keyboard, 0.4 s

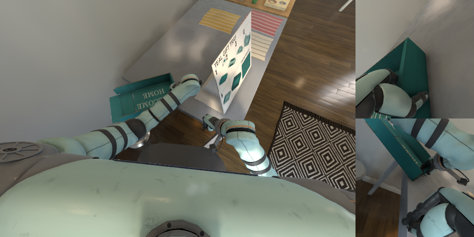R 124 513 172, 0 100 -1, -45 1 89, 0, tips 11 39 100, 21 38 104, 2 40 105. L -16 578 391, 0 100 0, 74 0 -67, 0, tips 29 -43 99, 15 -50 104, 4 -39 100. Base. Head 6 63. Camera 1400, -1 92 39, 100 1 0

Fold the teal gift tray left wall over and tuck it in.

L> a4 w18 e2 index 0 2 -1 middle 0 2 -1
